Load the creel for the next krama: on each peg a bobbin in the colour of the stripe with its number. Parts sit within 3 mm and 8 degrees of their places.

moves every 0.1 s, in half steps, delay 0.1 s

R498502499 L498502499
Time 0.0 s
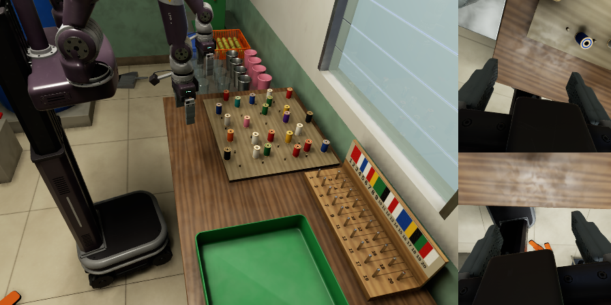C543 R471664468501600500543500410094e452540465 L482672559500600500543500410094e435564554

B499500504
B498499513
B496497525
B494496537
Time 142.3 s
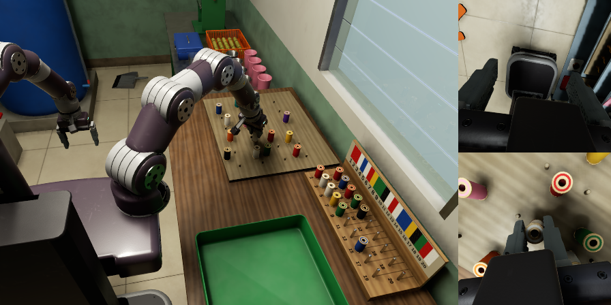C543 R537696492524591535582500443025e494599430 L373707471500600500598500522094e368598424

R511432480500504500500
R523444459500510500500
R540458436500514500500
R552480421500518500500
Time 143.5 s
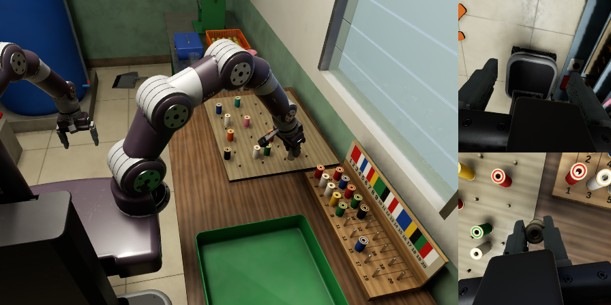C543 R569685443536591523552501415025e505585405 L373707471500600500598500522094e368598424

R560502406499524498500
R560502406501524498500
R560502406500524500500
R560502406498524499500
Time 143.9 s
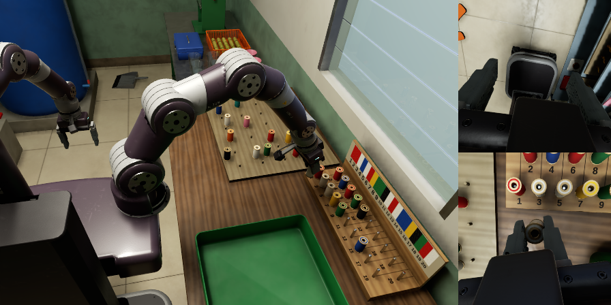C543 R581685426539591517539501408025e511586396 L373707471500600500598500522094e368598424

R560502406498522499500
R559500408501522498500
R559504408501522498500
R553510417498520499500
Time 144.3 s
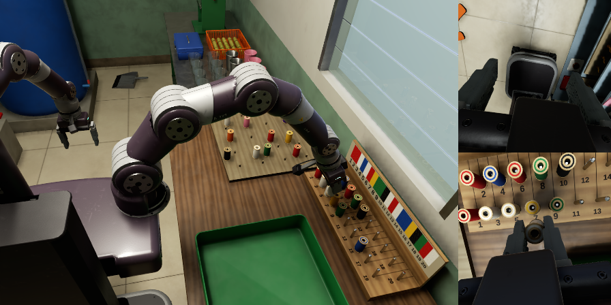C543 R595685404541591510521501402025e518590387 L373707471500600500598500522094e368598424

R547518425498516499500
R536516443499512498500
R525510459501510498500
R512504478
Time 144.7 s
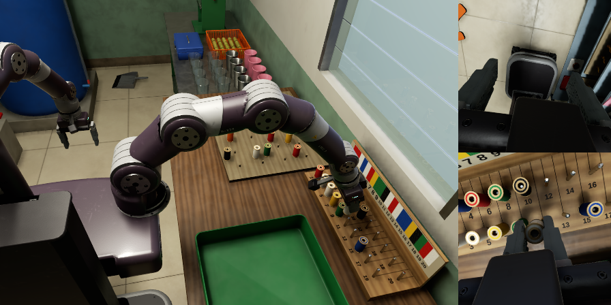C543 R602688393542591506513501401025e522595382 L373707471500600500598500522094e368598424

hold
hold
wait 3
R500500500
hold
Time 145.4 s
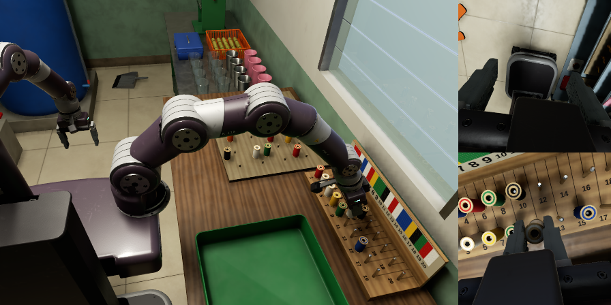C543 R603688393542590506513501401025e523596382 L373707471500600500598500522094e368598424

hold
R498500499
hold
R498502499
R498506499
R498512499498500499500
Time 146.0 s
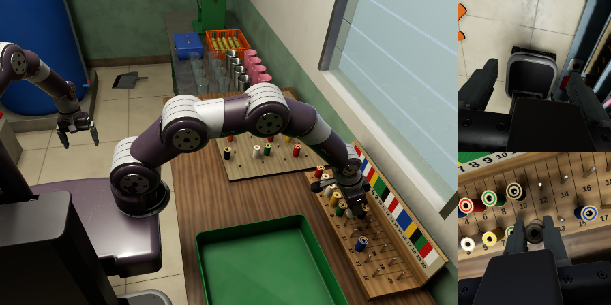C543 R603689393542590506513501401025e523596382 L373707471500600500598500522094e368598424

R498516499
R498518499
R499518498
R499518498
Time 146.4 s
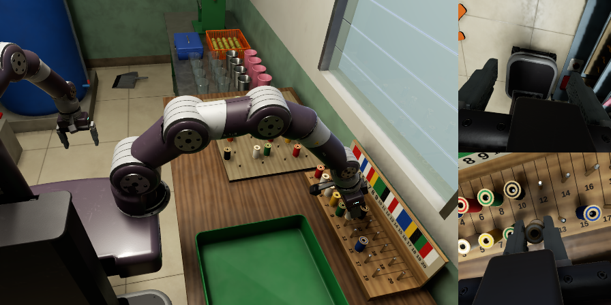C543 R603692393542590505513500401025e524598382 L373707471500600500598500522094e368598424

R498526499
R498532499
R498532499
R498530499
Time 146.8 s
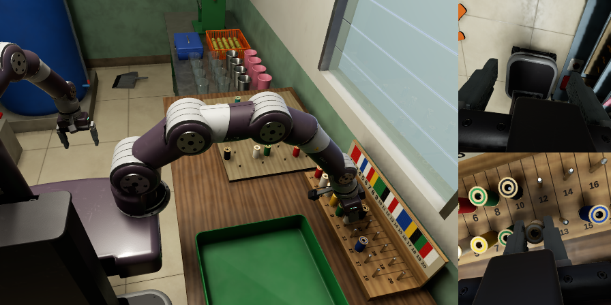C543 R603699393542591505513500401025e525602383 L373707471500600500598500522094e368598424

R498522499
R498514499
R498508499
hold
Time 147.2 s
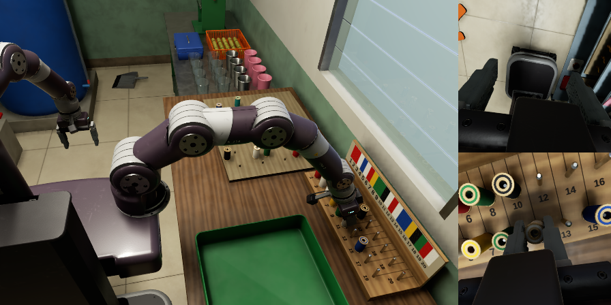C543 R603702393542590505513500401025e526605383 L373707471500600500598500522094e368598424

hold
R498500499500500500510
R498500499500500500505
hold
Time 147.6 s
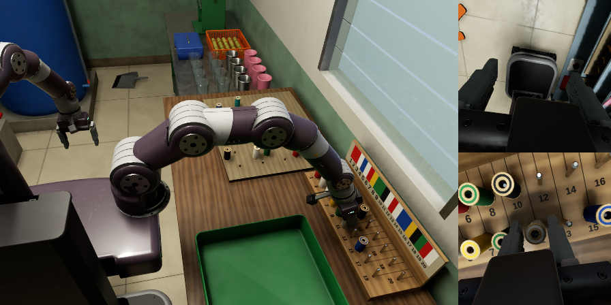C543 R603702393542590505513499401029e526605383 L373707471500600500598500522094e368598424

R499490498
R499478498
R498464499
R498456501
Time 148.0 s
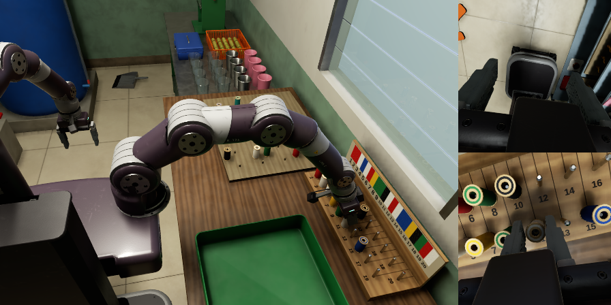C543 R603697393542590505513500401030e525602383 L373707471500600500598500522094e368598424

R493456517500496500500
R486462536500492500505
R479478563500486500500
R471490586501482498500
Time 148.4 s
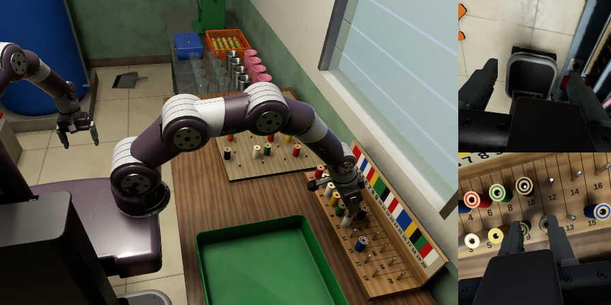C543 R600690401542590507519499402035e522596386 L373707471500600500598500522094e368598424

R468496599502480499500
R467500601502480499500
R467500601503478497500
R467500601503478497500
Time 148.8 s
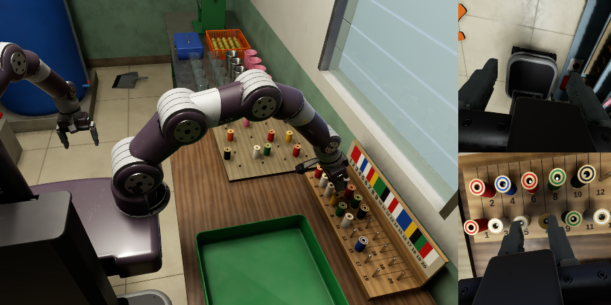C543 R593689423542589515533500406035e518595396 L373707471500600500598500522094e368598424

R467500601503478497500
R467500603503478497500
R467502601503480497500
R467506601503480497500
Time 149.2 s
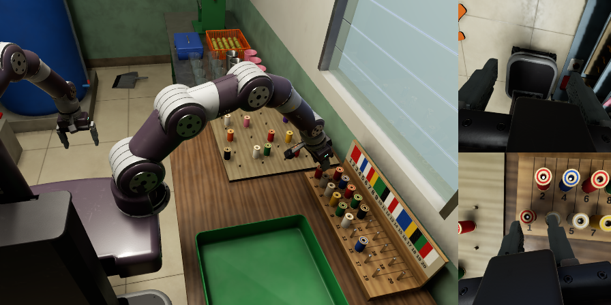C543 R585689448541588523549500413035e515596406 L373707471500600500598500522094e368598424

R468514599503480497500
R468522597503480497500
R470524589503482497500
R473520580502484499500
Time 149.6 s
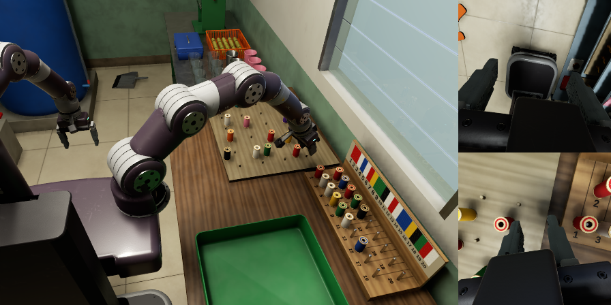C543 R579694468539587530561500421035e512602416 L373707471500600500598500522094e368598424

R478512558502488499500
R486506538502492499500
R492502521
hold
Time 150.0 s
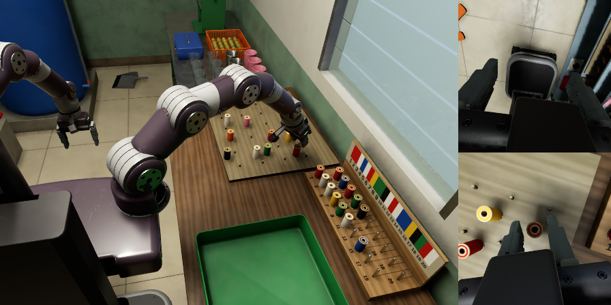C543 R576695476538586532565500424035e511606420 L373707471500600500598500522094e368598424

hold
hold
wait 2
R499500496
hold
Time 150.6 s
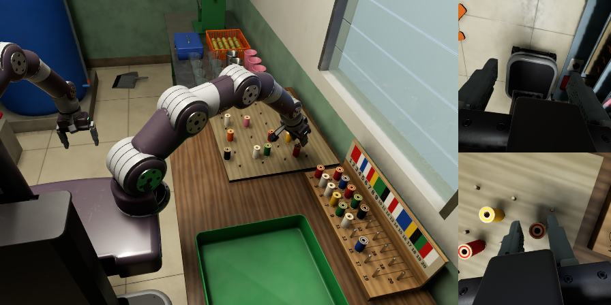C543 R576695476538586533565500424035e511606420 L373707471500600500598500522094e368598424

hold
hold
R499510498
R499522498
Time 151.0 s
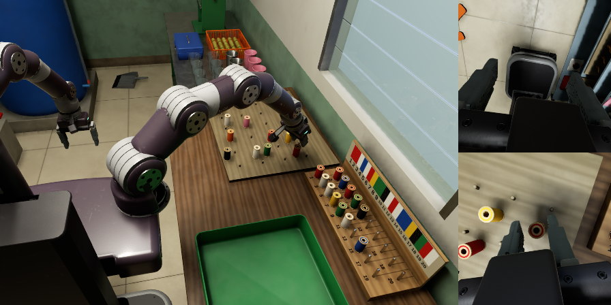C543 R576696476538586533565500424035e511607420 L373707471500600500598500522094e368598424

R499534498
R499538498500500500500
R499534498
R499524498
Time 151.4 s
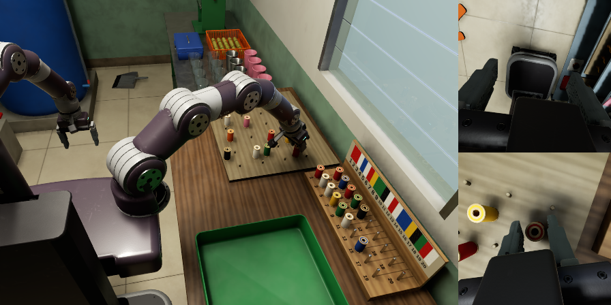C543 R577703476538587532565500424035e512612421 L373707471500600500598500522094e368598424

R499514498
R498508499
hold
hold
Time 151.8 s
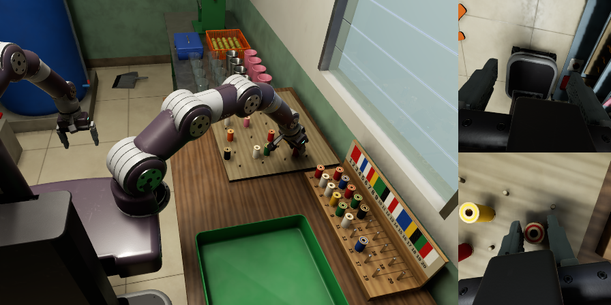C543 R576706476538587532565500424035e512614421 L373707471500600500598500522094e368598424

hold
R499500498500500500487
hold
hold
hold
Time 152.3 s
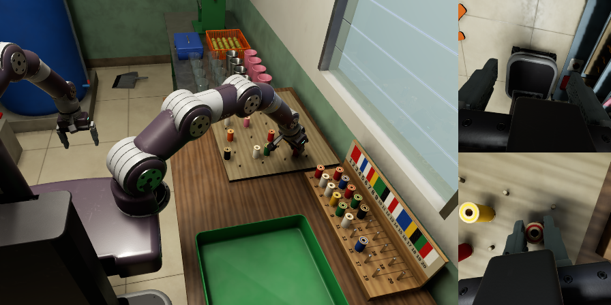C543 R576706476538587532565500424025e512614421 L373707471500600500598500522094e368598424

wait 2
R499488498
R499476498
R499462498
R499450498
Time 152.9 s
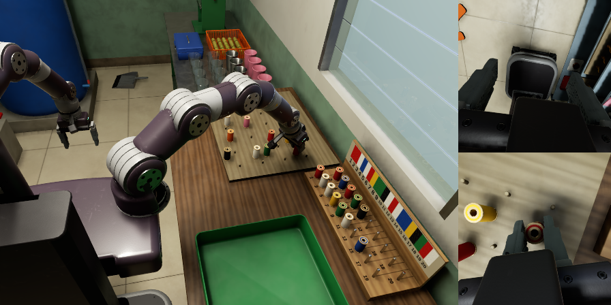C543 R576699476538587532565500424025e512610421 L373707471500600500598500522094e368598424

R503438490500502500500
R509434480500504500500
R520444456499508502500
R532458434499512502500
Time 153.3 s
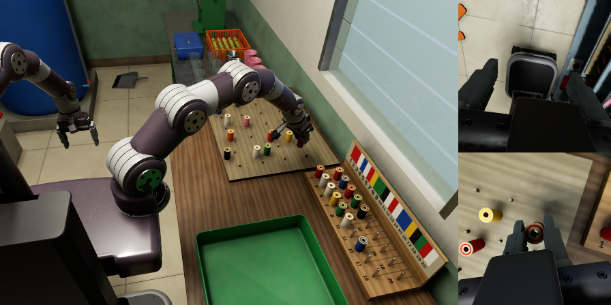C543 R579688471539587531562500422025e511600417 L373707471500600500598500522094e368598424

R541478416500516500500
R545494406500520500500
R549500401500522500500
R549500401498522499500
